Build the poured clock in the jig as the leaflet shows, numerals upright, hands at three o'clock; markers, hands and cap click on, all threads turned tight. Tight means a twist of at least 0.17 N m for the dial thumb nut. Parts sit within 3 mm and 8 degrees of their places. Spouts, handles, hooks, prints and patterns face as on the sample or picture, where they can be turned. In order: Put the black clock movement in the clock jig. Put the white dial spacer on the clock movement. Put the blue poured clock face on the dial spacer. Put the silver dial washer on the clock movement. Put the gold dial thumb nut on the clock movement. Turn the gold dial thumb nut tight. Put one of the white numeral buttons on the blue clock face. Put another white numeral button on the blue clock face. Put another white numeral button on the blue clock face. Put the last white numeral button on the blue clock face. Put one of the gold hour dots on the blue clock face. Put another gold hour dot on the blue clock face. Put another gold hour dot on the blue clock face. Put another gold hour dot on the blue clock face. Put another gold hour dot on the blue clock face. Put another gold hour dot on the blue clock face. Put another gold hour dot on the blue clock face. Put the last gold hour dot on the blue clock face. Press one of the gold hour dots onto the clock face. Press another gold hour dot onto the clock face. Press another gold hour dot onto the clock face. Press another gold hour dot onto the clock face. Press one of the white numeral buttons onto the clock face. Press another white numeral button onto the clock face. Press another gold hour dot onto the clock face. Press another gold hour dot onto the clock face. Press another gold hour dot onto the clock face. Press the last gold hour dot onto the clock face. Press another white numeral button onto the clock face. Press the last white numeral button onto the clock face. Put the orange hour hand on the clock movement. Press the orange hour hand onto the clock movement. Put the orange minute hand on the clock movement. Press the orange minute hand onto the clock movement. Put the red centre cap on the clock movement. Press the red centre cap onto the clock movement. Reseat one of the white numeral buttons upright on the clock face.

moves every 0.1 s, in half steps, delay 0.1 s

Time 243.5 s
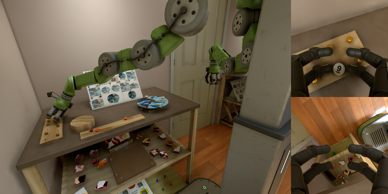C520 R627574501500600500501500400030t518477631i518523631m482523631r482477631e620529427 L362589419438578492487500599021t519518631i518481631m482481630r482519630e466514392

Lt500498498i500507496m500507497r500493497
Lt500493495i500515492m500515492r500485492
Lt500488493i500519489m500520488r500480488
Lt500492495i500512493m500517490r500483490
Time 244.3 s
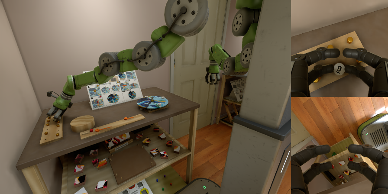C520 R627574501500600500501500400030t518477631i518523631m482523631r482477631e620529427 L362588419438578492487500599009t519514629i518489628m482482631r482518631e467514392

L546464511500506502500
L578480521501510504500m500502499r500498499
L599494526499514506500
L605496527499516506500m500503499r500497499
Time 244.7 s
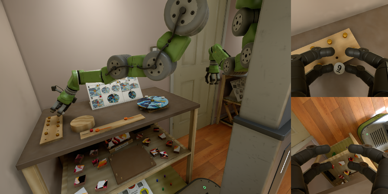C520 R627574501500600500501500400030t518477631i518523631m482523631r482477631e620529427 L371581422436577495492499600017t519517631i518484630m482482632r482518632e479519389

L603496529499516504500m500503499
L602500531501516504500m500503498r500497499
L598500536500514502500
L597498540500514500500m500503498r500497498
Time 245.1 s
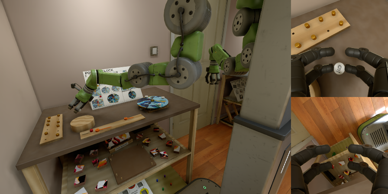C520 R627574501500600500501500400030t518477631i518523631m482523631r482477631e620529427 L393581429433574503505500600017t519517631i518484631m482482632r482518631e499527383

L596496544500514498500m500503498
L594498547499514496500
L594498547499516496500m500504498r500496498
L596496544499516494500
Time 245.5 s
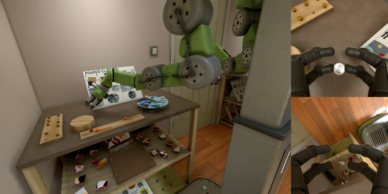C520 R627574501500600500501500400030t518477631i518523631m482523631r482477631e620529427 L414580438434574510515500599017t519517631i518484631m482482631r482518631e512529380

L599496538499518494500
L599498530499520496500
L602500517499522496500
L604498509500524498500
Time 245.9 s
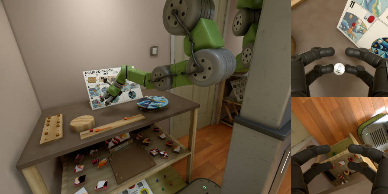C520 R627574501500600500501500400030t518477631i518523631m482523631r482477631e620529427 L435579447438576518528500596017t519517631i518484631m482483631r482517631e522529375

L605498500500526498500
L605500496500528498500m500505499
L604500493500528498500
L606502492500526498500r500495499
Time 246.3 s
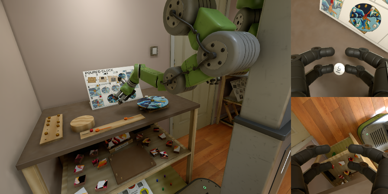C520 R627574501500600500501500400030t518477631i518523631m482523631r482477631e620529427 L458578448443577529546500589017t519517631i518484631m482483631r482517631e532529363

L604502493500526498500m500505498r500495498
L598500491500526498500
L580500492500522498500r500495498
L558502495500514498500
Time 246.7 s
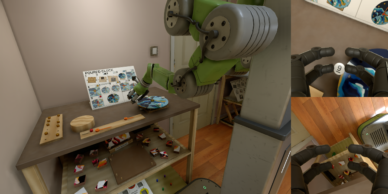C520 R627574501500600500501500400030t518477631i518523631m482523631r482477631e620529427 L480578447450577539562500578017t519517631i518484631m482483631r482517631e537529350

L534502497500508498500
hold
Lm500505497
hold
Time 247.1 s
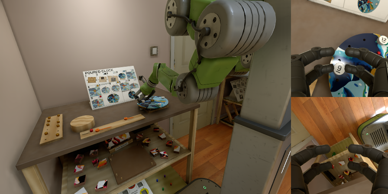C520 R627574501500600500501500400030t518477631i518523631m482523631r482477631e620529427 L488578447453578542568500574017t519517631i518484631m482483631r482517631e537532346

Lr500494498
hold
L496502503
L489508510500498500500
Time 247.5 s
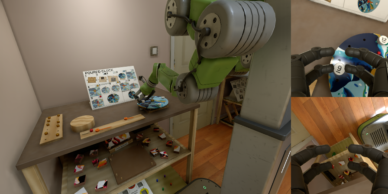C520 R627574501500600500501500400030t518477631i518523631m482523631r482477631e620529427 L488578447454578542568500574017t519517631i518484631m482483631r482517631e537532346

L484510513m500506497
L485512510500498502500r500494497
L491514505
L496514503500498500500
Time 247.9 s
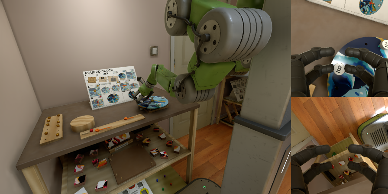C520 R627574501500600500501500400030t518477631i518523631m482523631r482477631e620529427 L485581449453578542567500575017t519517631i518484631m482483630r482517631e537533349

L500512498
hold
hold
Lt500503500i500497500m500503498r500498498
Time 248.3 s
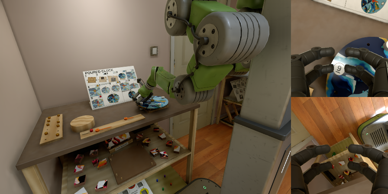C520 R627574501500600500501500400030t518477631i518523631m482523631r482477631e620529427 L485583450452578541566500575017t519517631i518484631m482483630r482517630e537534350

Lt500507500i500492500m500498498r500503498
Lm500497498r500504498
Lm500496499r500505499
Lm500496500r500505500
Lm500496502r500504502
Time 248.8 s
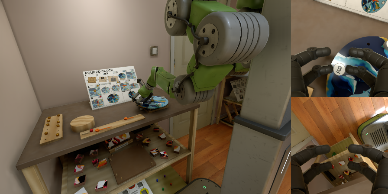C520 R627574501500600500501500400030t518477631i518523631m482523631r482477631e620529427 L485583450453578541566501575030t518523631i518477631m482481629r482519629e537534350

hold
hold
hold
hold
L500486498
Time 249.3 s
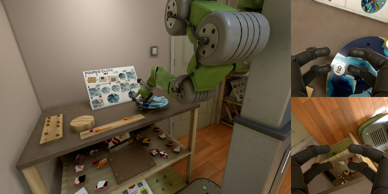C520 R627574501500600500501500400030t518477631i518523631m482523631r482477631e620529427 L485583450452578541566501575032t519524631i518476631m482477630r482524630e537534350

L500470498m500499501r500500501
L500450498m500499500
L500434498
L500420498
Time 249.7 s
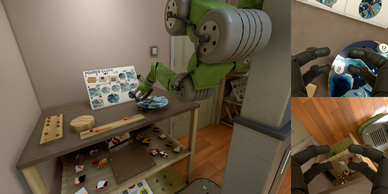C520 R627574501500600500501500400030t518477631i518523631m482523631r482477631e620529427 L485575450452578541566500575032t519524631i518476631m482476631r482524631e537532350

L496414499
L481414495500496498500
L460418492497494496500t500497500i500503500m500503500r500497500
L438432489495490495500t500498499i500503499m500503499r500496498
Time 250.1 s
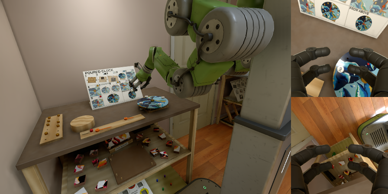C520 R627574501500600500501500400030t518477631i518523631m482523631r482477631e620529427 L482557449453578541565500576032t519524631i518476631m482476631r482524631e536529353

L417444486493488493500t500491496i500514494m500514494r500486493
L404454482493486491500t500497500i500503500m500503500r500498500
L400460479493486491500t500494497i500510496m500510496r500490496
L401472472495490493500t500503502i500496503m500496503r500505503
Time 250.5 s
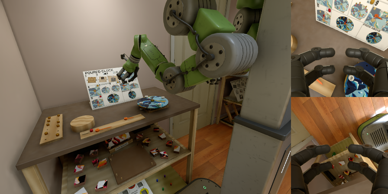C520 R627574501500600500501500400030t518477631i518523631m482523631r482477631e620529427 L464545446454583532558500582018t518518629i518484628m482484628r482516628e530529366

L402484464495492495500t500502501r500504502
L406502453497496496500
L415520446500502498500t500501501
L424538439500508502500
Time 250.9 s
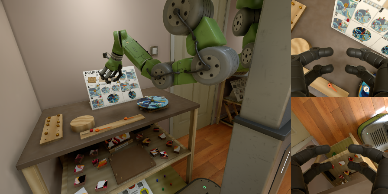C520 R627574501500600500501500400030t518477631i518523631m482523631r482477631e620529427 L443544438457586528554500584022t519519630i518481630m482481630r482519630e520526374

L433552433501512504500
L441560432503514504500
L443560432503514504500
L443558432501512504500
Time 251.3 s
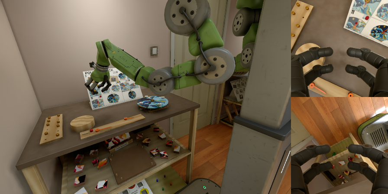C520 R627574501500600500501500400030t518477631i518523631m482523631r482477631e620529427 L428555424459585533562499578023t519520631i518481630m482481630r482520630e517531370

L441556430500510502500
L437552431500508500500
L435546429498506500500
L432540427496504499500
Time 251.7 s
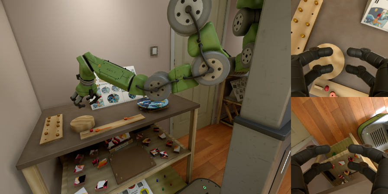C520 R627574501500600500501500400030t518477631i518523631m482523631r482477631e620529427 L415567409461585536568499573023t519520631i518481630m482481630r482520630e512534367

L431536427495502497500
L429532428493500495500
L429528428493498495500
L433526433493496495500
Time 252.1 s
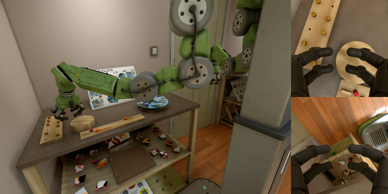C520 R627574501500600500501500400030t518477631i518523631m482523631r482477631e620529427 L401575395465587534569500572023t519520631i518481630m482481630r482520630e499533364

L440526440493496495500
L462526461
L485522482496500501500
L499512496
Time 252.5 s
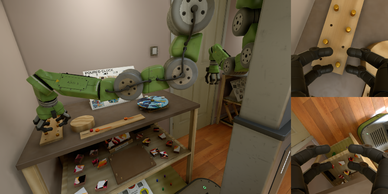C520 R627574501500600500501500400030t518477631i518523631m482523631r482477631e620529427 L388582382468590531568499573023t519520631i518481630m482481630r482520630e486530361

L502502500
L502498502
hold
hold
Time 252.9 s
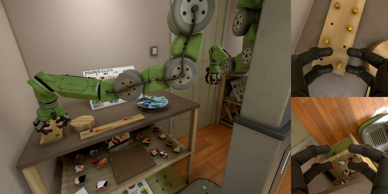C520 R627574501500600500501500400030t518477631i518523631m482523631r482477631e620529427 L388583382467590530568500573023t519520631i518481630m482481630r482520630e486530361

hold
hold
L504496501
hold
hold
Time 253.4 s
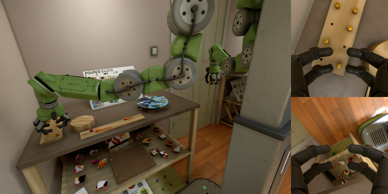C520 R627574501500600500501500400030t518477631i518523631m482523631r482477631e620529427 L388583382467590530568501573023t519520631i518481630m482481630r482520630e486530361

hold
L502510498e498490500
L503522495e500494500
Re500496500 L503524495e498506500
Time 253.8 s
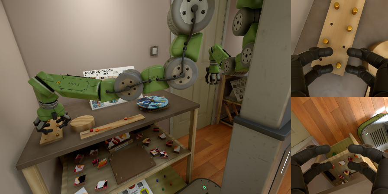C520 R627574501500600500501500400030t518477631i518523631m482523631r482477631e620529427 L388584382467590530568500573023t519520631i518481630m482481630r482520630e486530361

L504524497
L500518500500498500500
L502516500
L502508500500500500500
